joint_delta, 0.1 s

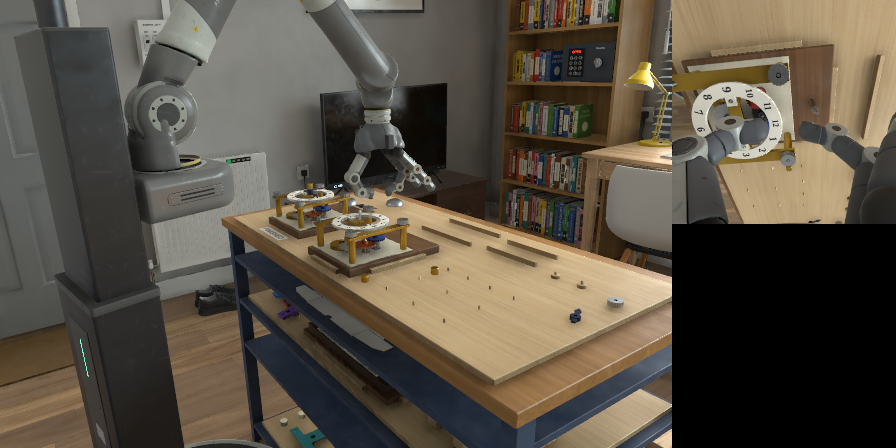R joints 12 26 -6 117 -7 43 -13, 511 -143 145, 0 0 -100, 94 -33 0, 31, tips 0 -28 158, 30 122 159, 0 26 160, -30 124 157. Torso joints 835. Base. Camera -375 -1000 461, 63 72 -30, 74 -67 -5

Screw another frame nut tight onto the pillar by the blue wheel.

R513498547505467495373501t500500500i500502498m500501500r500500500 B500500500
